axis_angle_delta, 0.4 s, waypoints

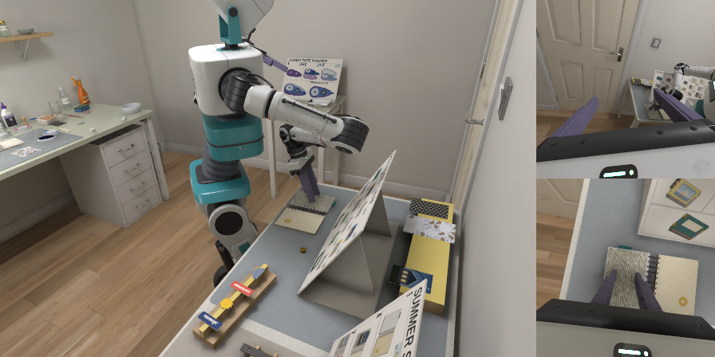R 292 -164 32, 25 -23 -94, -67 -75 0, 42. L 314 314 416, 55 -76 -35, -66 -65 37, 128. Base. Camera -113 -1149 704, 20 85 -49, 96 -26 -6

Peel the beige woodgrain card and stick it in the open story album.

right position: 2.5 -2.3 -1.0; rotation: -0.70 -0.71 -0.04 2.1
left position: 0.1 -0.1 0.0
base: 0.0 0.0 0.0
